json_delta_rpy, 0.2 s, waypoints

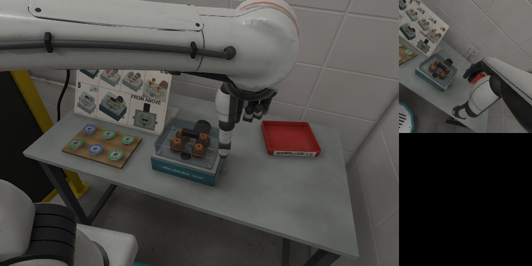R 351 -302 322, -2 1 -100, 100 -5 -2, 99, tips 22 5 177, 34 125 178, 9 126 178, -14 57 94, -31 55 85. Base. Camera -69 -294 699, 72 10 -68, 18 -98 4

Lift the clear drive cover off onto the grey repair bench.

{"arm": {"position": {"x": 43.3, "y": 34.2, "z": -24.3}, "rotation": {"roll": -0.3, "pitch": -1.1, "yaw": -1.0}, "grip": 0.59, "thumb": {"thumb_x": 0.0, "thumb_y": 10.0, "thumb_z": 0.0}, "index": {"index_x": 0.0, "index_y": -11.0, "index_z": 0.0}, "middle": {"middle_x": 0.0, "middle_y": -12.0, "middle_z": 0.0}, "ring": {"ring_x": -0.6, "ring_y": -0.2, "ring_z": 0.6}, "little": {"little_x": 0.4, "little_y": 0.0, "little_z": -0.2}}, "base": {"forward": 0.0, "left": 0.2, "turn_left": 0.0}}
